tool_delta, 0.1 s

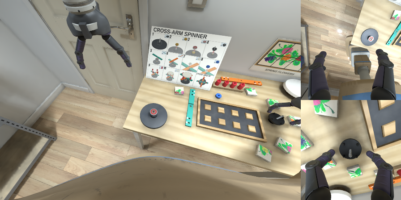R 652 532 239, 0 100 0, -76 0 65, 83, tips 0 -50 146, 0 49 147. L -145 250 295, 0 100 0, 100 0 6, 126, tips 0 75 146, 0 -74 147. Base. Camera 587, 0 84 54, 100 0 0

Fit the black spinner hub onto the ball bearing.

R499500517500500500501t500500500i500500500 L500500500500500500500 B500500500
